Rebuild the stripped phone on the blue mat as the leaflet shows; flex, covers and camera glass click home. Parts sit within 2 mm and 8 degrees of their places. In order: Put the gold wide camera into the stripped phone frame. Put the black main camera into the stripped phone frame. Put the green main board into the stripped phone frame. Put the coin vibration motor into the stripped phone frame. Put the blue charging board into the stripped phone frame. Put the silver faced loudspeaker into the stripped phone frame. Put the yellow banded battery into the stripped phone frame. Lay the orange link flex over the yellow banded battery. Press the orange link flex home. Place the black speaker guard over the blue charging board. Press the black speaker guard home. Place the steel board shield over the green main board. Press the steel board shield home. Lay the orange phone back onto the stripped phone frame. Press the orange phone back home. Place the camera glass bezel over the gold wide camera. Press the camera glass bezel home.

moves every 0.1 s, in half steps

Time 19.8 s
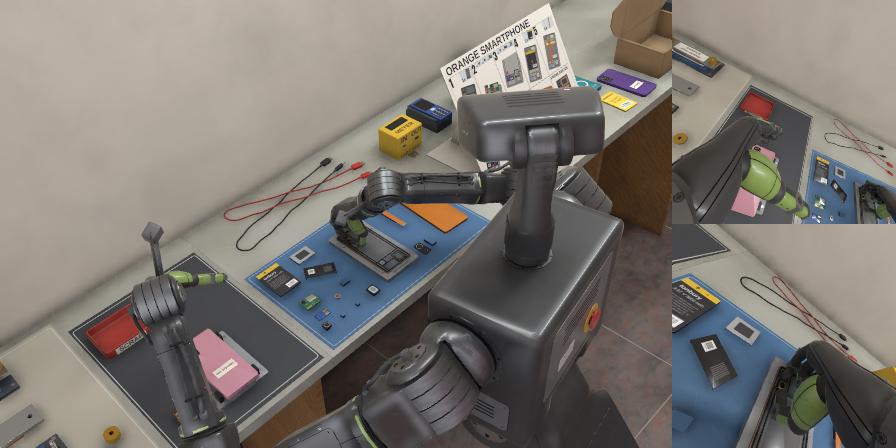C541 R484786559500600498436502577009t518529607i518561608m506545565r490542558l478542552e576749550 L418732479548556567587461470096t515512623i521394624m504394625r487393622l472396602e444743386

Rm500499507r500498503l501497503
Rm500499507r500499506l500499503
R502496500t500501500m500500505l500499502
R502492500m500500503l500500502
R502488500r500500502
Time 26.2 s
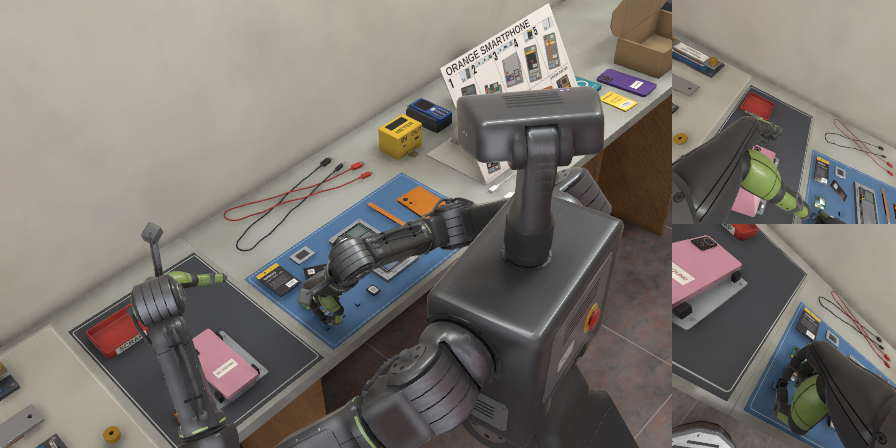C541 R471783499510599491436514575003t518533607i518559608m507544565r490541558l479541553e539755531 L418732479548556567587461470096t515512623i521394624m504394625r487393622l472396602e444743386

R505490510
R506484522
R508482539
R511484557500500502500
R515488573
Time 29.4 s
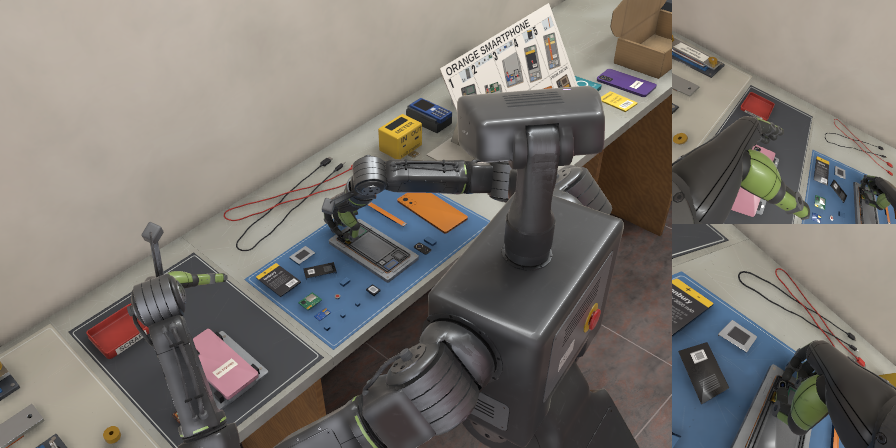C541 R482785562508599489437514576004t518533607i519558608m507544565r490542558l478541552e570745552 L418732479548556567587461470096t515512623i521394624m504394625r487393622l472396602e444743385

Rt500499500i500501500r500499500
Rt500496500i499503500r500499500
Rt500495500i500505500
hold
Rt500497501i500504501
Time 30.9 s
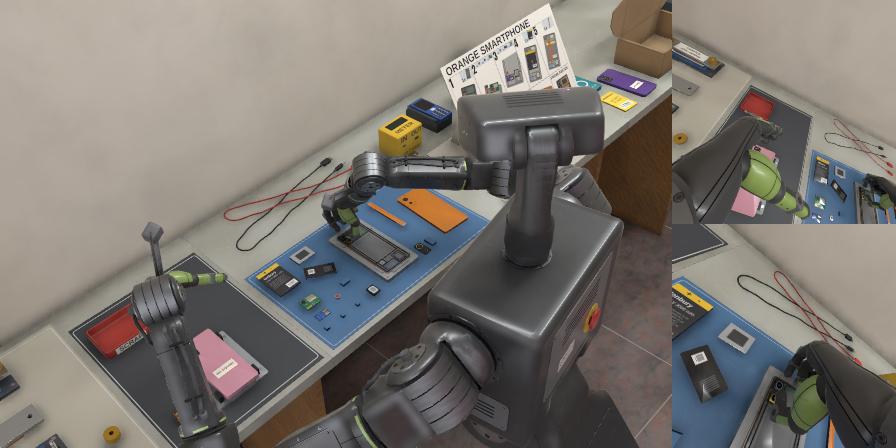C541 R482783562508599489437514576011t518529606i517565608m507544572r490541562l478540556e570743553 L418732479548556567587461470096t515512623i521394624m504394625r487393622l472396602e444743386

Rt499494500i499506500r500500502
R499490494t499490501i499510499r500500502l500500502
R497480486
R491476471502500502500t499495500
R486478453502498502500r500499501l501500501
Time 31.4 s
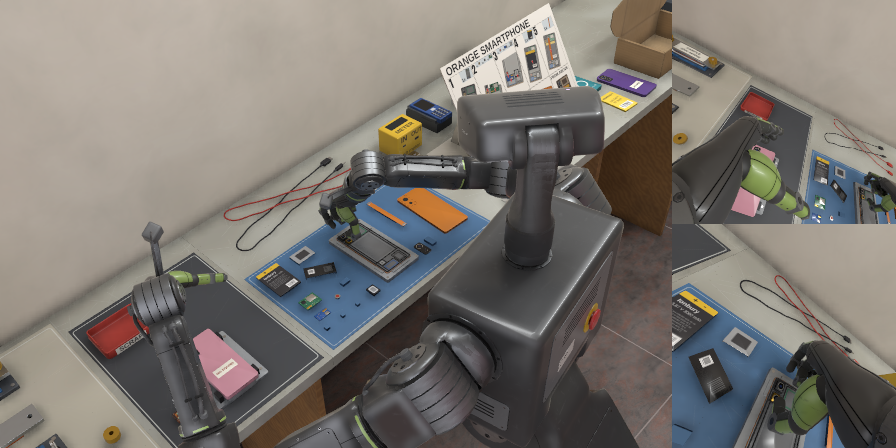C541 R480780559508599490437513576025t517519607i516575607m507544574r490541565l478540558e568743553 L418732479548556567587461470096t515512623i521394624m504394625r487393622l472396602e444743385

R478484438504498502500
R473486426504498504500l501499501
R470490418504498504500
R470494416506500503500
R468500415506500503500
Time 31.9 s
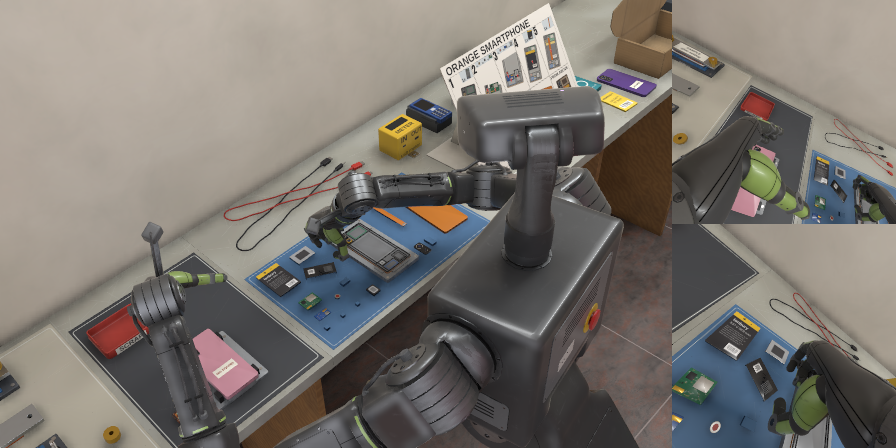C541 R472777539505600494435508576025t516519607i516575607m507544574r490540566l479539560e557747548 L418732479548556567587461470096t515512623i521394624m504394625r487393622l472396602e444743385

R470504414507498505500e447512469
R473508422
R476512432504498504500
R481518446504498504500
R488520461
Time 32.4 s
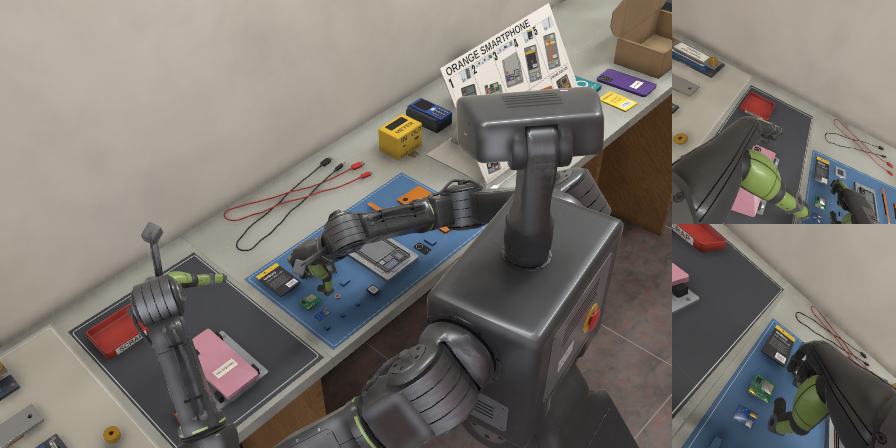C541 R465780521502600500434501575025t516519607i516575607m507544574r490540566l479539560e545751539 L418732479548556567587461470096t515512623i521394624m504394625r487393622l472396602e444743386

R494520478
R499516492
R502506498
hold
R502498500
hold
R504500500
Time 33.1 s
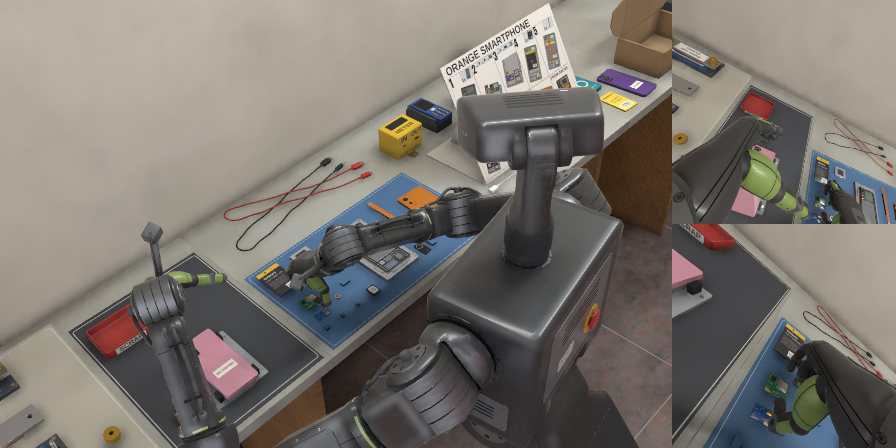C541 R463784517501600500434501575025t516519607i516575607m507544574r490540566l479539560e543753537 L418732479548556567587461470096t515512623i521394624m504394625r487393622l472396602e444743386

R504506500
R504512500
R502512502502502500500
R502510502
R502506500
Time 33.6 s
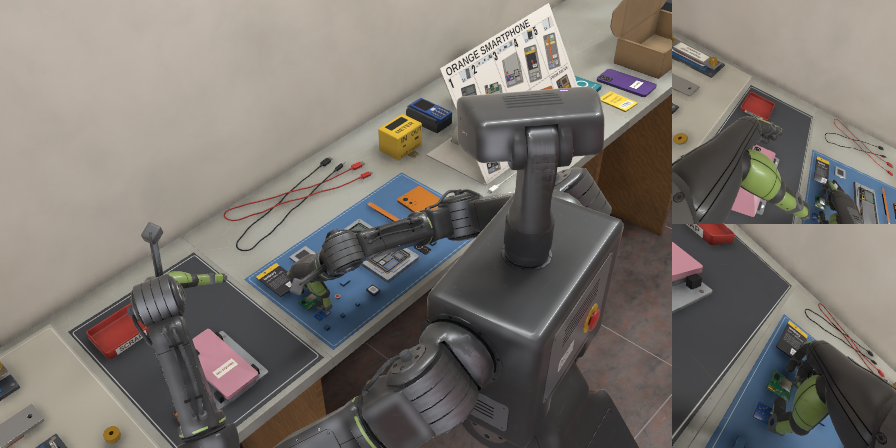C541 R463787517502600501434500575025t516519607i516575607m507544574r490540566l479539560e544754536 L418732479548556567587461470096t515512623i521394624m504394625r487393622l472396602e444743386

R502504500
hold
hold
Rt501505500i501494501
Ri500499500
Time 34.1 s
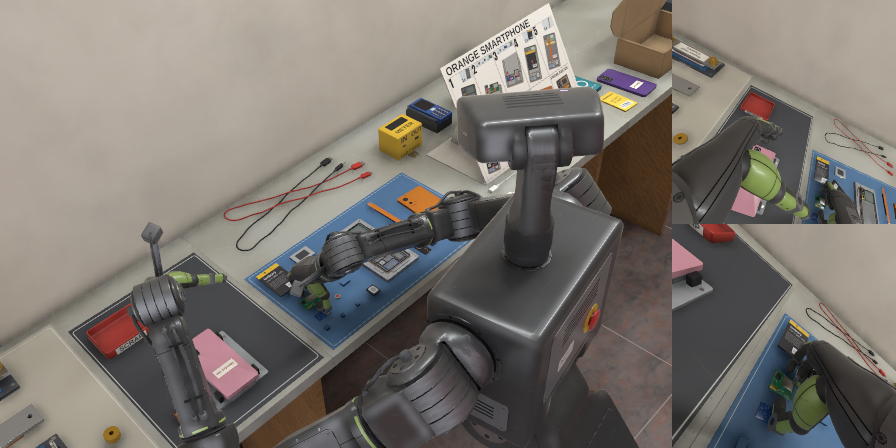C541 R463788517502600501434500575022t517521607i517573608m507544574r490540566l479539560e544754536 L418732479548556567587461470096t515512623i521394624m504394625r487393622l472396602e444743386

Rt500503499i500497499m500500499r500500498l500500499
Rt501507500i501495500m500500501r500500501l501500500
Ri500495500r500500501l500500501
Rt500502500i500496500r500500501l500500501
Rt500496500i500499500
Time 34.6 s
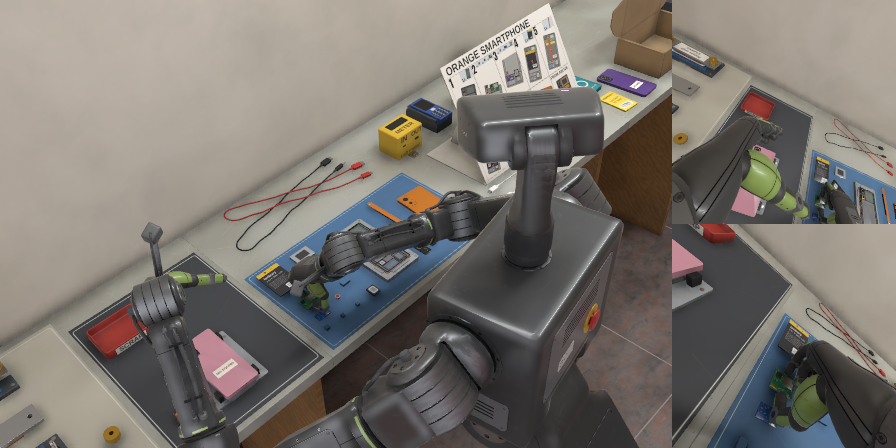C541 R463788517502600501434500575015t517526607i517569608m507544575r490540566l479539560e544754536 L418732479548556567587461470096t515512623i521394624m504394625r487393622l472396602e444743386

Rt499498499i500497499m500500498r500500498l500500499
Rt500502499i501496499m500500497r500500497l501500497
R504496500m500500497r500500497
R504492500i500496499m500500497r500500497l501500497
R502486502t500504499m500500497r500500497l500500497
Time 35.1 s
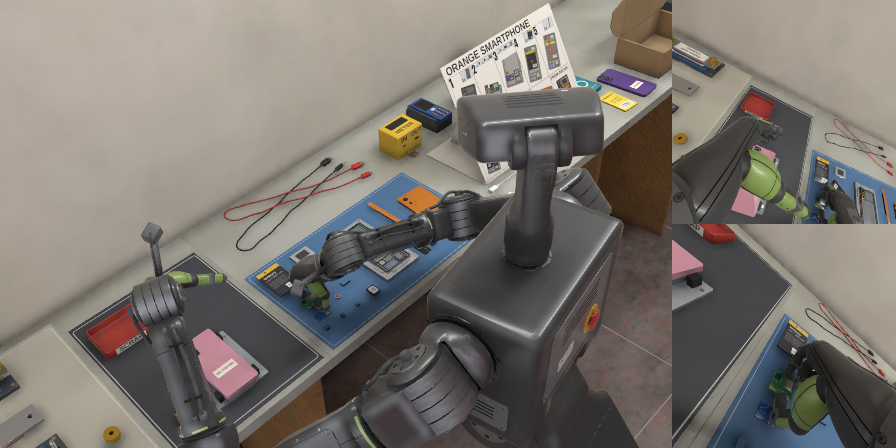C541 R463787516502600501434500575015t517525607i517567607m507544571r490540563l479539557e544754536 L418732479548556567587461470096t515512623i521394624m504394625r487393622l472396602e444743386

R502482502m500500497r500500497
R502480500m500500497r500500497l500500498
R502482500i501495498m500500497l500501498
R502488500
Rm500500497r500501498
